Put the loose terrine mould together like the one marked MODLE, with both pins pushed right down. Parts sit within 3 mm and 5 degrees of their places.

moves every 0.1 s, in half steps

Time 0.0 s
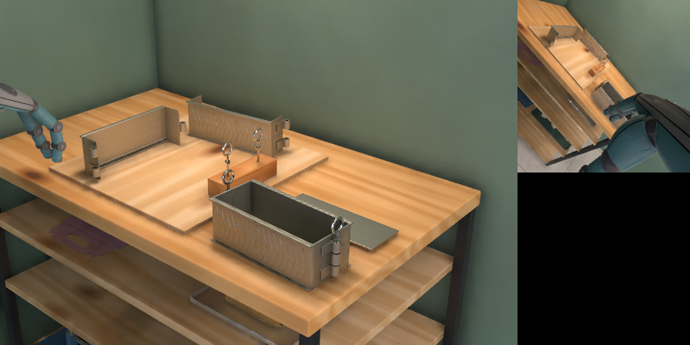C525 R433586437500600500561500579080t513490603i518589604m503590605e347542444

R502500501
B503498500
B511493498
B523486497
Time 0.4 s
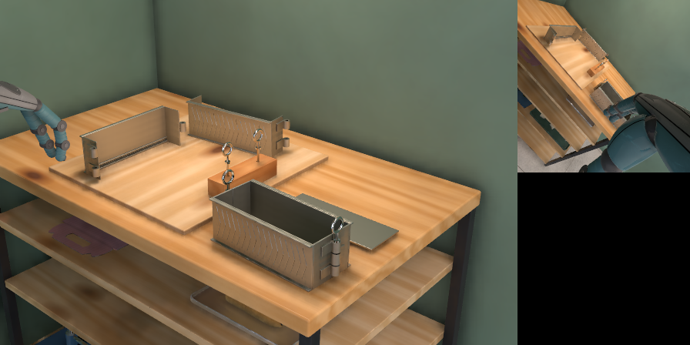C525 R435586438500600500561500579080t513490603i518589604m503590605e349542444

B534479495
B543473494
B550468493
B555465493
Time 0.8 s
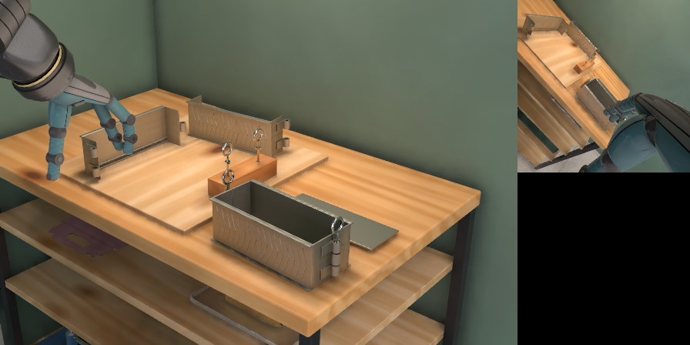C525 R453586443500600500562500578080t513490603i518589604m503590605e367542451

B558463492
B557464492
B554466493
B548470494
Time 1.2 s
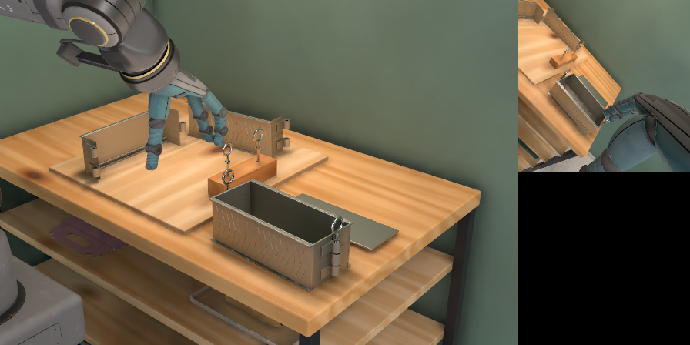C525 R482587451500600500564500577080t513490603i518589604m503590605e393542459

B540475494
B530481495
B519488497
hold
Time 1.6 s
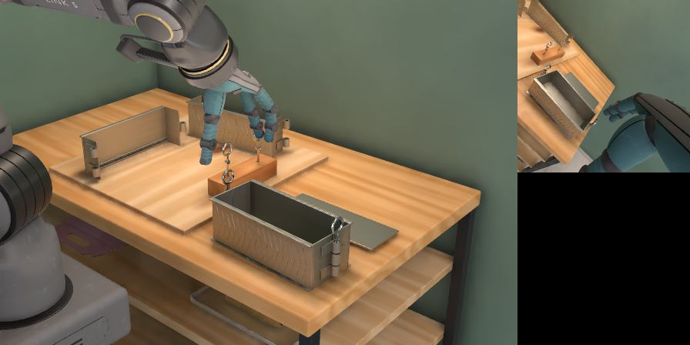C525 R495587454500600500565500576080t513490603i518589604m503590605e408542464

hold
hold
hold
hold
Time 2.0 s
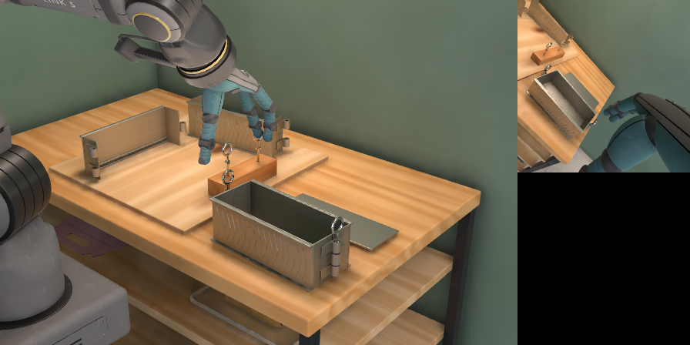C525 R494586453500600500565500576080t513490603i518589604m503590605e408542464

R518510526
R533522552
R552540584
R561550600
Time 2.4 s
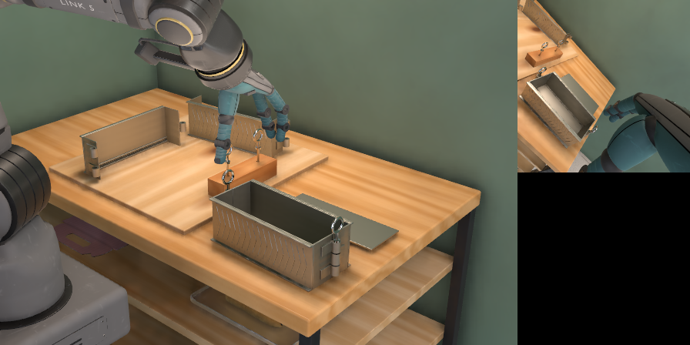C525 R498589460500600500565500576080t513490603i518589604m503590605e409542464

R565558609501500498500
R566558612
R566560612502502496500
R567560610
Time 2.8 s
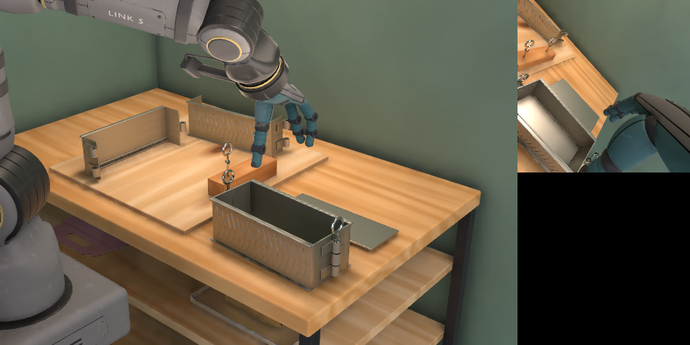C525 R510600480500600500565500576080t513490603i518589604m503590605e416542463

R567562610504502497500
R567564610
R565570609
R565572607502500496500
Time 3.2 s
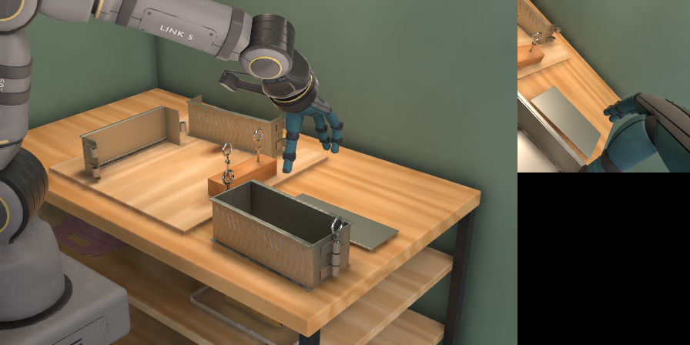C525 R520611498500600501566499575080t513490603i518589604m503590605e429542463

R562580603
R558586598502502496500
R554598589502502496500
R546604578
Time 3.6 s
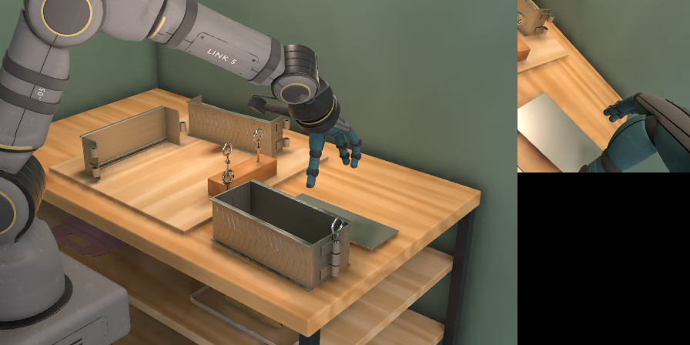C525 R530626514501600502566498575080t513490603i518589604m503590605e445547466

R535602556
R522590535
R512560516501500498500
hold
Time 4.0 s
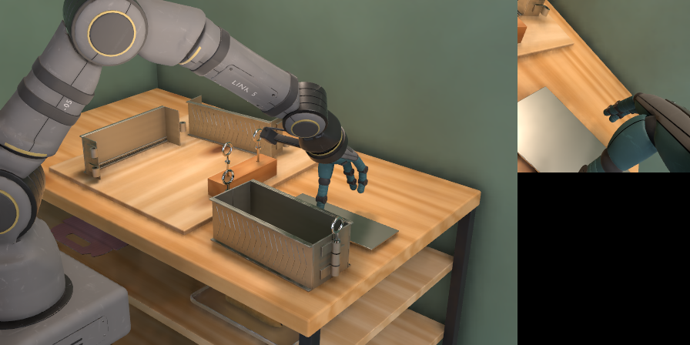C525 R533639520502600502566497575080t513490603i518589604m503590605e455554469

hold
R500502500
hold
hold
R496506491
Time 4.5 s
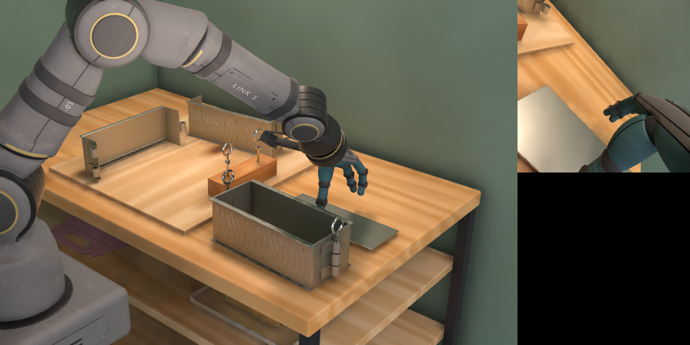C525 R533640520502600502566497575080t513490603i518589604m503590605e456554469

R491512484
R491524484502500501500
R494530490
R497532496
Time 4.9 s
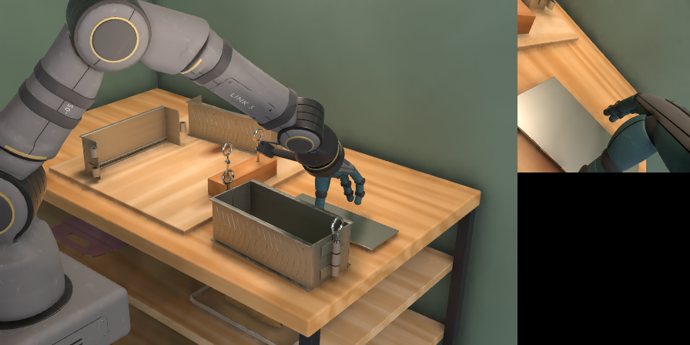C525 R532644518502600503566496575080t513490603i518589604m503590605e457554467

R500526500
R504518502
R506508506
R510502510
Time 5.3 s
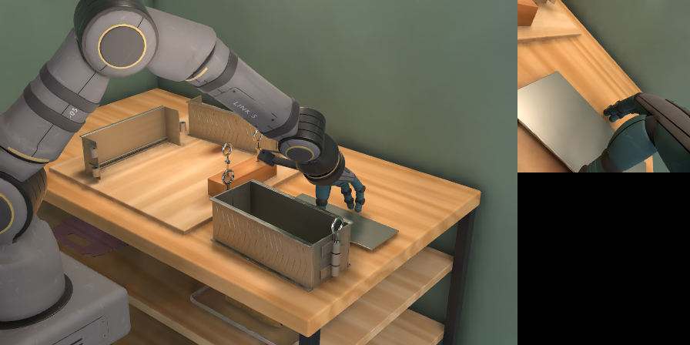C525 R533647518502600503566496575080t513490603i518589604m503590605e459556466

R515500518
R520500525
R525500530
R526500531
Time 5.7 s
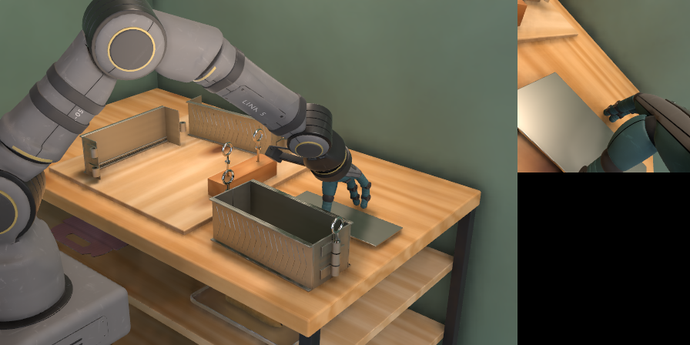C525 R535647521502600503566497575080t513488603i518589604m503590605e461558469

R527500529
R523500524t500502501
R518500521
R511498513
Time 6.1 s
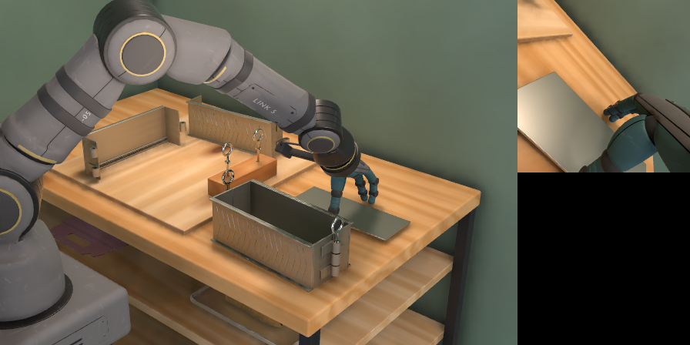C525 R539647526502600503566497575080t513489603i518589604m503590605e463561472

R504492505
R499474497
R495460493
R496462495
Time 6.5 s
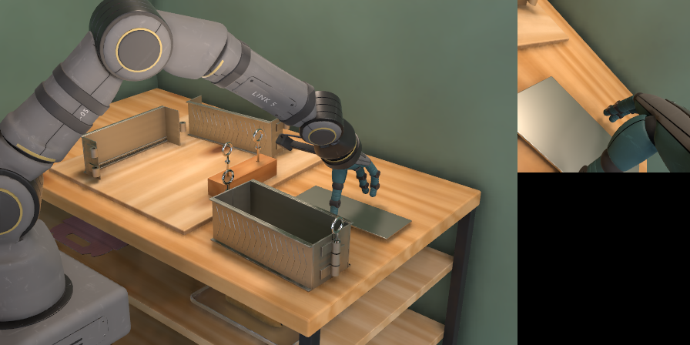C525 R539643526502600503566496575080t513490603i518589604m503590605e462559473

Rt500499500
hold
hold
hold
R495470502500488500500t500504501i500498501m500497500
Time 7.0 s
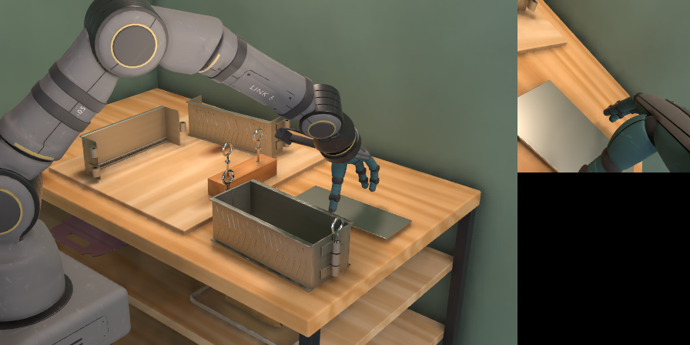C525 R539641526502600503566496575080t513489603i518589604m503590605e461558473

R484438507500478500500t500509501i500492501m500492500
R463410518498464499500t500513501i500489501m500488500
R440404531498456499500i500488500m500488500
R417412543497452501500t500508501i500489500m500488500
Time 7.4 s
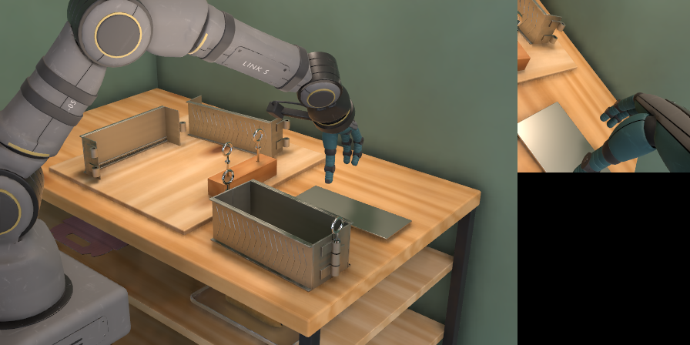C525 R532627529502600503550497587060t513503607i518575605m503576605e456555471

R401426550499452502500t500504499i500489500m500488500
R390444558499450502500t500503498i500494500m500493500
R384456561499450502500t500506499i500496500m500495500
R380468564499450502500i500499500m500499500
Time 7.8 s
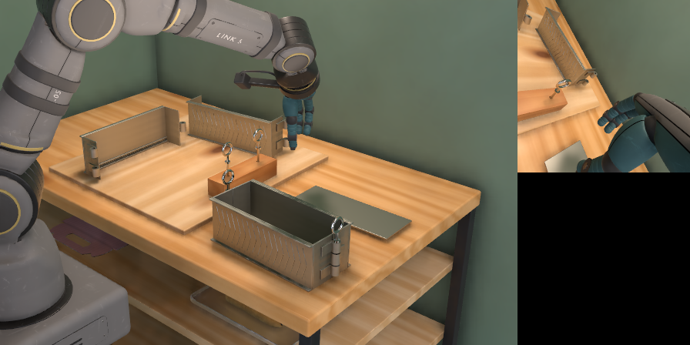C525 R515618538501600502524497597045t513508605i518567606m503567605e449550470

R378474563499450502500t500508500i500492499m500495499
R377482565499450502500t500501500i500498500m500498500
R377486565499450502500t500504500i500498500
R377490565497450501500t501516497i500491498m500495499
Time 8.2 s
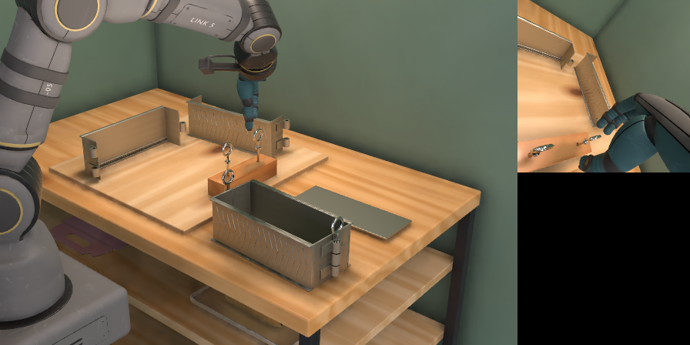C525 R497615547500600502499498600039t513512605i518564605m503564605e443547471

R378494563497452501500t500502500i500501500m500501500
R376496564497450501500m500502500
R376498564500452500500
R376500564500450500500
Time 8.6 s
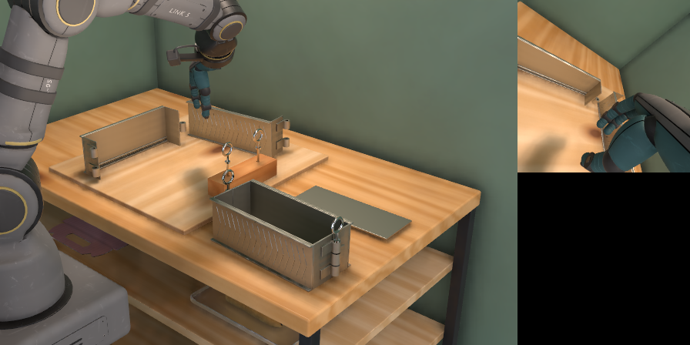C525 R473614559500600501468499595036t513515604i518564605m503565605e440546474

R378502563500452500500
R378504563499450502500
R378508563499450502500
R380516564500450500500
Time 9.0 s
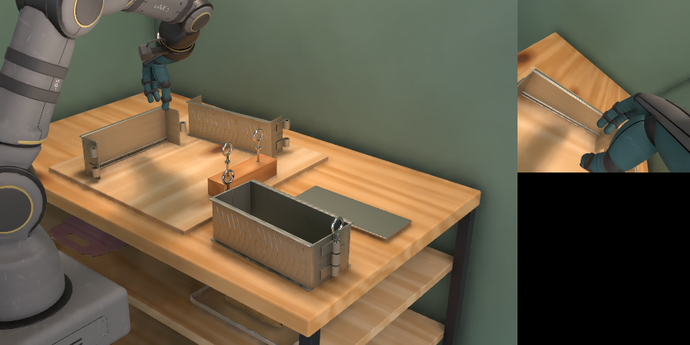C525 R453615569500600500442500582037t513515605i518564605m503565605e441548479

R384524561500452500500
R404536550500458500500
R428542535500466500500
R459534521500478500500
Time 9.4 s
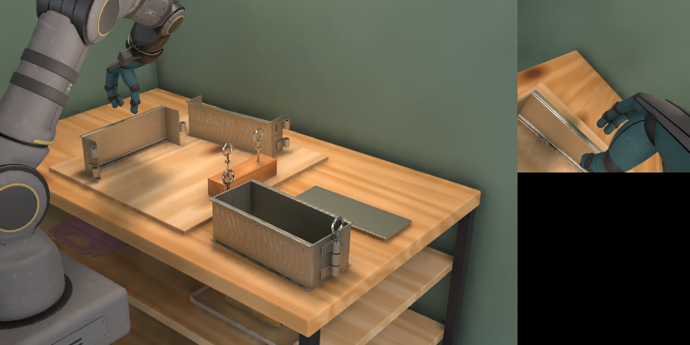C525 R437621577501600499425501566037t513515605i518564605m503565605e444553488

hold
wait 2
R503500499
hold
R504506500t500506500i500494500m500495500
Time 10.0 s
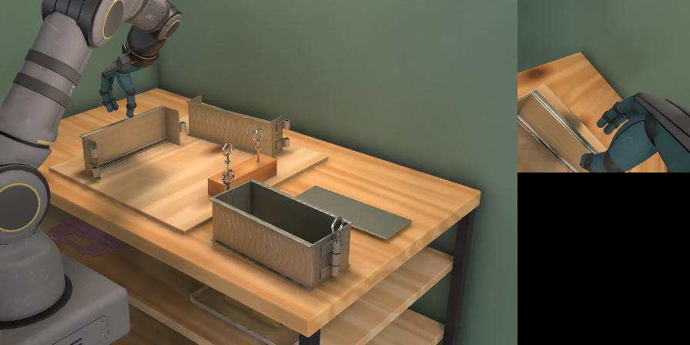C525 R436622578500600500423501563037t513515605i518564605m503565605e445554490

R506516501502502501500t500512500i500489500m500489500
R506540501t500512500i500488500m500488500
R506570501t500503500i500499500m500497500
R505582498502500501500t500505499i500496499m500499500
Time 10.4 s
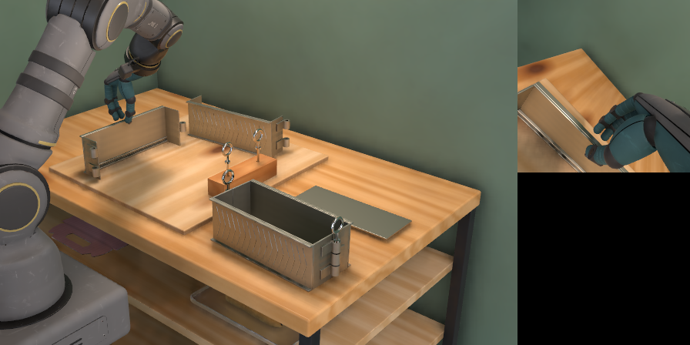C525 R436628579500600500423500564016t513525605i518554606m503554605e446556491

R504576497t500501500i500497500m500498500
R504550497t500502499i500497499m500499499
Rt501508498i500495499m500497499
R503508499t500500501i500501500m500499500
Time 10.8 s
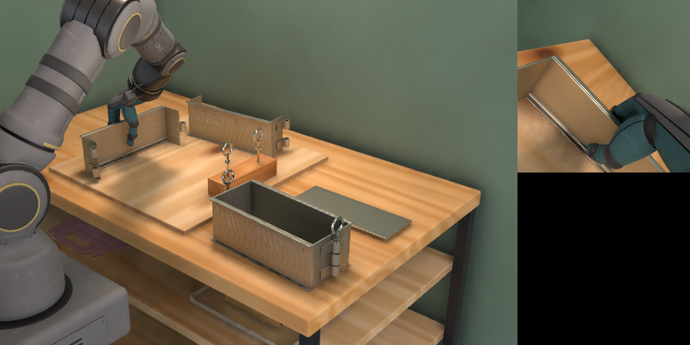C525 R437638578500600501423499564010t513529604i518550605m503553604e449559493

Rt500504499i500497499m500499500
Rt501508497i500494498m500497499
Rt500499501i500502501m500500501
Rt500502500i500501500m500499500
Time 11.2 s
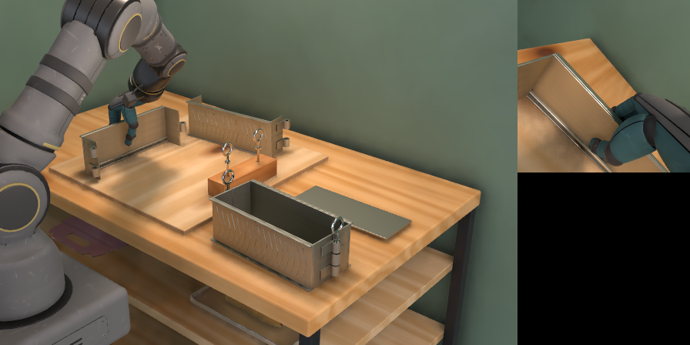C525 R437639578500600501423499564003t513533603i518547604m503551604e450559493

Rt500507498i499497499m500498500
Rt499497501i500501501m500499501
Rt499494502m500499501
Rt499492501
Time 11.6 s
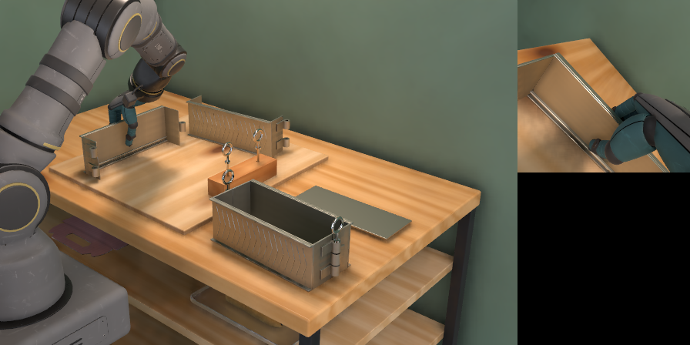C525 R437638578500600501423499564006t513531604i518550605m503550606e450559493

Rt500497500
hold
hold
Rt501506500i500495500m500498500
Rt501509499
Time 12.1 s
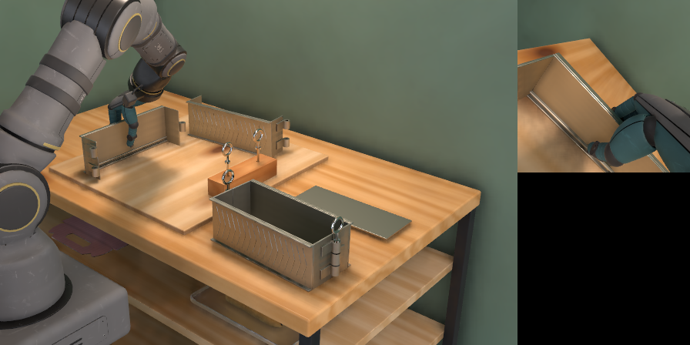C525 R437638578500600501423499564005t513531604i518548606m504549606e450559493

Rt502510498i500494499
Ri500495498
Rt501508497
Rt502512496
R501498498t502514494
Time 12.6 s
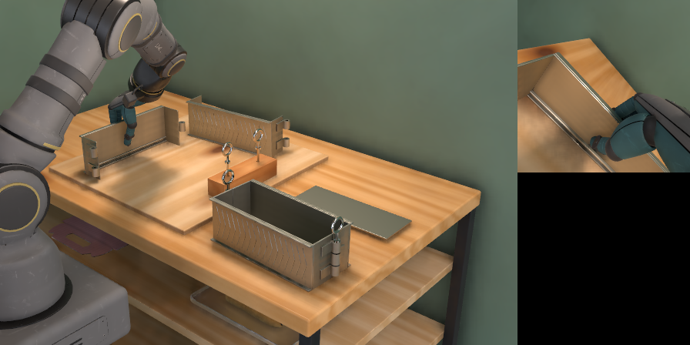C525 R437639578500600501423499564000t514537603i518548606m503549606e450559493

Rt502515493m500499499
Rt502516492
Rm500496497
hold
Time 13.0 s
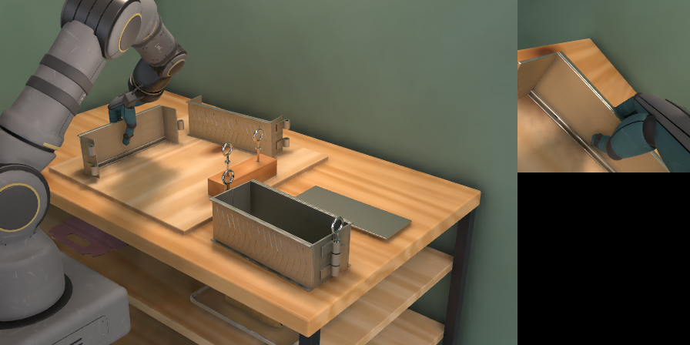C525 R437639578500600501423499564000t514539602i519549606m503550605e450559493

hold
R503490499
R501480498
R501460498
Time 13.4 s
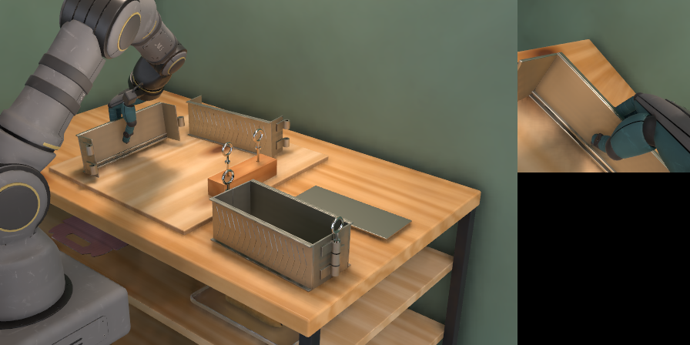C525 R437637578500600501423499564000t514539602i519549606m503550605e449558493

R501440498
R503420499
R503408499
R501408498
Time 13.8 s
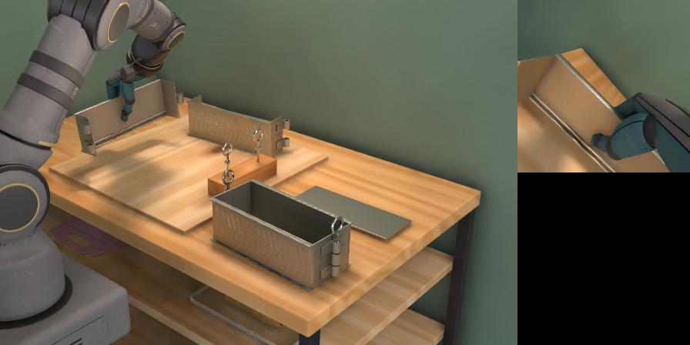C525 R437624578500600501423499564000t514539602i519549606m503550605e446555490

R501418498
R501444498
hold
hold
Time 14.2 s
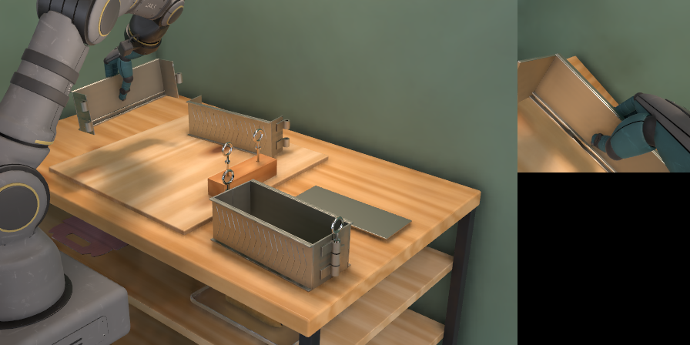C525 R437616578500600501423499564000t514539602i519549606m503550605e444553488

hold
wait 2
R515494474499510502500
R531488448499520502500
R561484426501534503500
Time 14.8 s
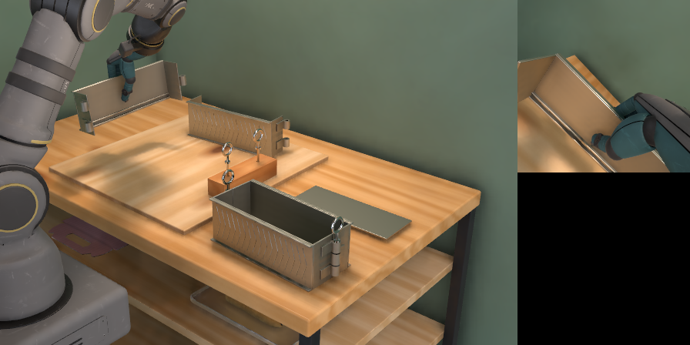C525 R440615574499600501427499569000t514539602i519549606m503550605e443551485

R587482420501540503500
R610482426501544503500
R620482432501544503500
R623482438501544503500
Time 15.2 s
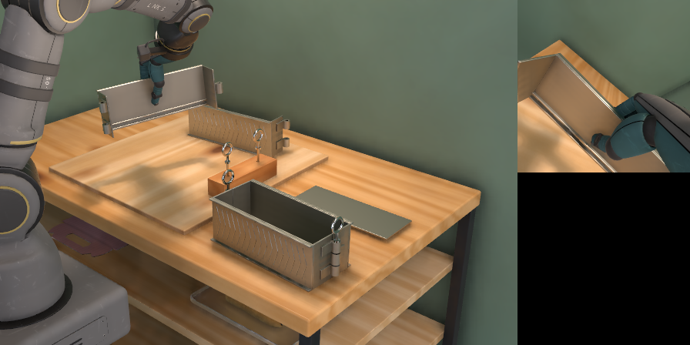C525 R455612563498600502444497583000t514539602i519549606m503550605e438546475

R624482441499546502500
R625482443501546503500
R626482446501546503500
R629484448501544503500
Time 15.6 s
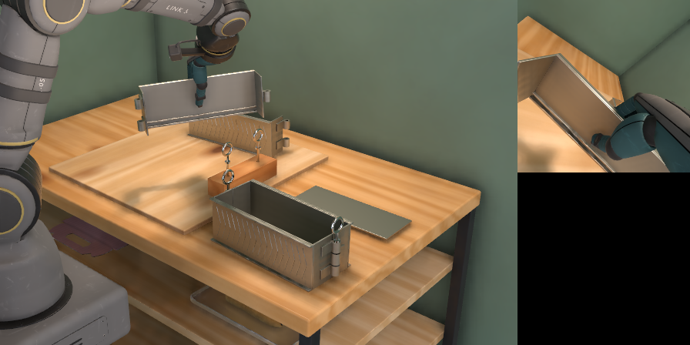C525 R475610554497600503468496595000t514539602i519549606m503550605e438545471

R628484450501544503500
R630488451501546503500
R629492453502546501500
R631498454502546501500
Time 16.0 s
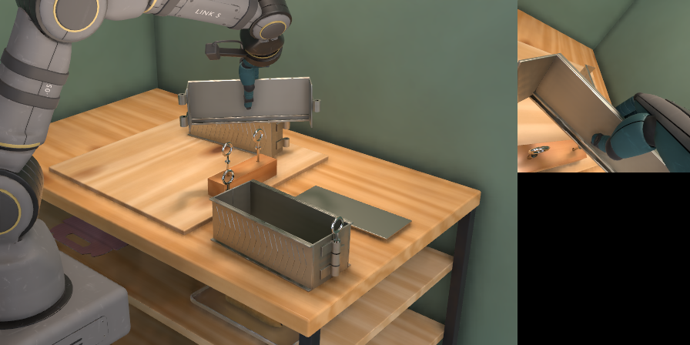C525 R497608546496600505493495600000t514539602i519549606m503550605e443547470

R630504455502544501500
R629514457504546502500
R627524461504546500500
R625540464503546499500
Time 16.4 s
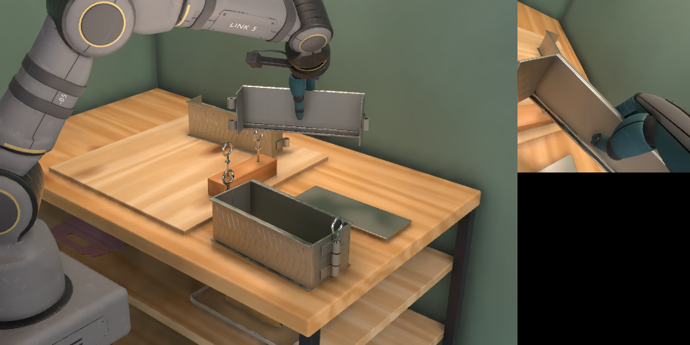C525 R521611538497600508522493597000t514539602i519549606m503550605e451551470

R619552470503544499500
R610572479503544499500
R597586485503544499500
R579596493503544499500
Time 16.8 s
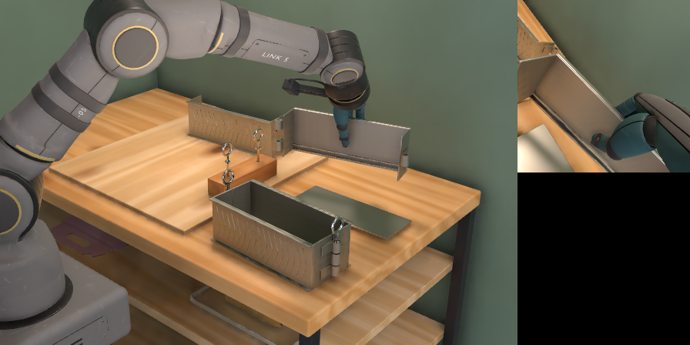C525 R537621534498600509543493590000t514539602i519549606m503550605e461558472

R561594502503540499500
R540582506503532499500
R526564507503524499500
R513538505501514498500
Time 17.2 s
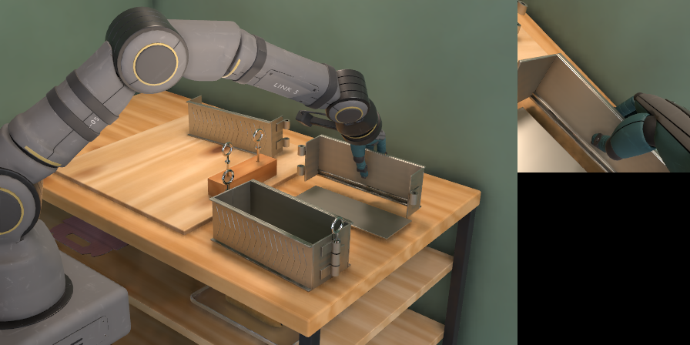C525 R546635535500599511560492579000t514539602i519550606m503550605e466564475

R504518505
hold
hold
hold
hold
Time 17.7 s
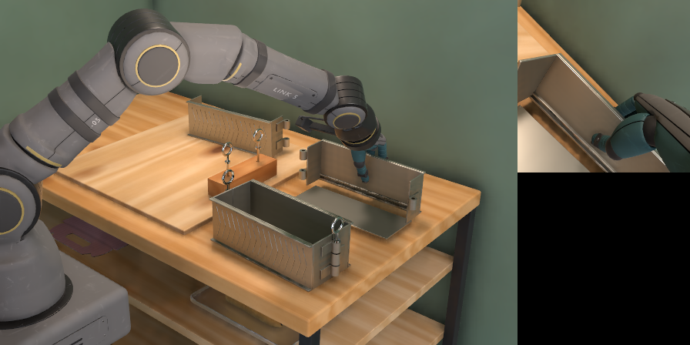C525 R546638535501599511563491577000t514539602i519550606m503550605e467565475

R500498500501500498500
R500502500
R498508499
R498514499
R496516498
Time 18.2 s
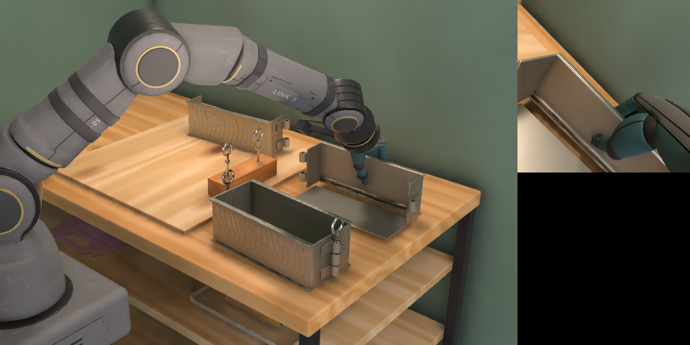C525 R546639535501599511563490577000t514539602i519550606m503550605e467565475

R495514497
R494510494
R491504491
R491500488
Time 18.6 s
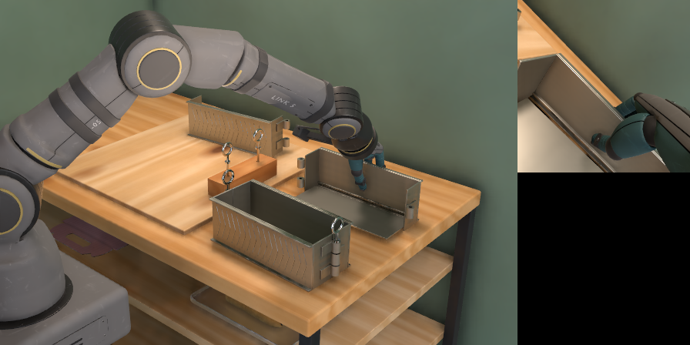C525 R546641535501599511563490577000t514539602i519550606m503550605e467565474

R489498487
R488498489
R491498491
R495498493
